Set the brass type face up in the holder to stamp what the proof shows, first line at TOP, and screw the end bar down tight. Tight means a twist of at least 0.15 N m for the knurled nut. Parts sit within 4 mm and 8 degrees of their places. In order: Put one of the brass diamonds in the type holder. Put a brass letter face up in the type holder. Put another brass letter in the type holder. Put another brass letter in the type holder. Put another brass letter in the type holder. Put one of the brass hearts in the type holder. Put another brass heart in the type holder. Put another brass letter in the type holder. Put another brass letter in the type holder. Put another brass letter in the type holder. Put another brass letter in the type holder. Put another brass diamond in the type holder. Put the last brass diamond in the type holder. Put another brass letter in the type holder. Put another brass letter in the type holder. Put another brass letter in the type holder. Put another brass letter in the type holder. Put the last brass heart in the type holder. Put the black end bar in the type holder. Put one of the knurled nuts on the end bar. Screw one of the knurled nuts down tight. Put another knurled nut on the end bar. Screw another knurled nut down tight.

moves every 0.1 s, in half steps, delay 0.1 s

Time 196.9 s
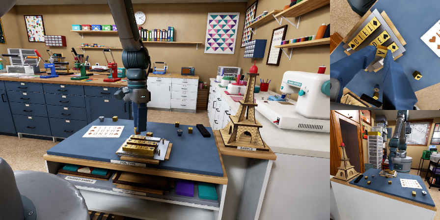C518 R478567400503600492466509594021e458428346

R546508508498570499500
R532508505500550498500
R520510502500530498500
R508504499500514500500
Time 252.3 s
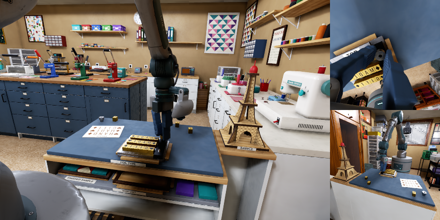C518 R501572395505600494566493425021e472433346

R493498496503570500500
R488498496502602501500
R488498498501612503500
R485498500501614502500
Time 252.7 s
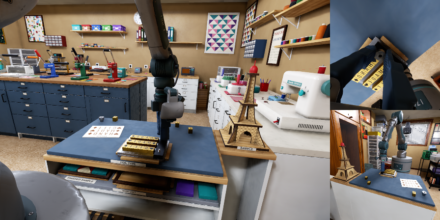C518 R500573395501600493518493402021e472433346

R486498501500614500500
R488498504500614500500
R489498506501614502500
R491498508501614502500
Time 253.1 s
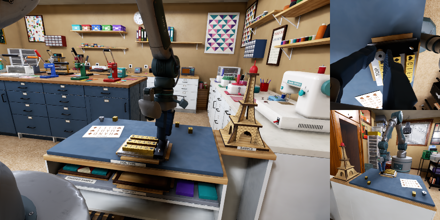C518 R497573395496600494438493422021e473433346

R493498510501612501500
R495498511502612501500
R497498512502614501500
R498498512502614500500
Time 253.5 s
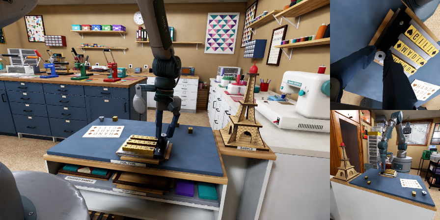C518 R496573397493600499400493494021e473433345

R501498512502614500500
R503498510502614501500
R506498508503614501500
R508498506503612500500
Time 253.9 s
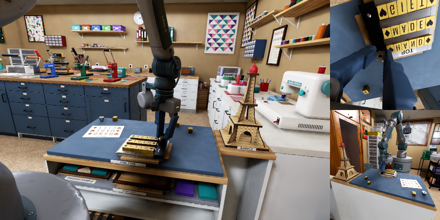C518 R497573400495600504430494571021e473433345

R509498505503612500500
R510498503503614499500
R510498501502614501500
R510498498502614500500
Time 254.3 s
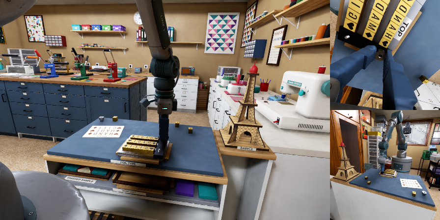C518 R499573400500600506506494600021e473432345

R510498496502614500500
R508498493502614499500
R506498491502614499500
R504498490503614500500
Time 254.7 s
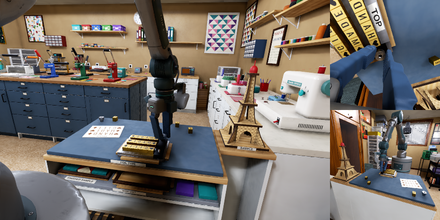C518 R502573399505600504578494562021e472432345

R502498489503614499500
R499498491500590500500
R499498496500544500500
hold
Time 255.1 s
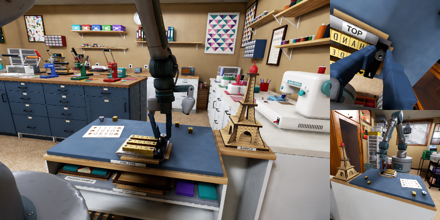C518 R502573397507600500600493495021e472432345

hold
R498498500500500500510
R498498500500500500508
hold
hold
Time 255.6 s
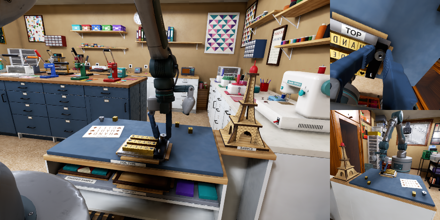C518 R502573398507600500600493494031e472432345

R498496498500492500500
R500496504500452500500
R502496510500408498500
R499496512500388498500
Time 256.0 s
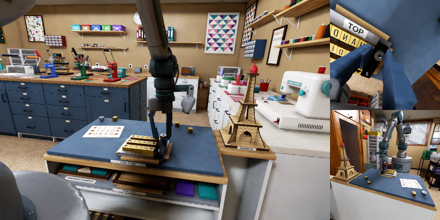C518 R502573398507600501598493518030e472432345

R493496510500386500500
R488496509500384500500
R488498508500384500500
R485498504500384500500
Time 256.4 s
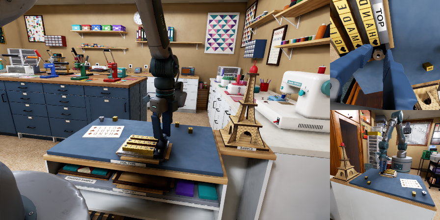C518 R501572401504600506551493586030e472432345

R485498500500384500500
R483498498500384498500
R484498494500386498500
R484498490500386500500
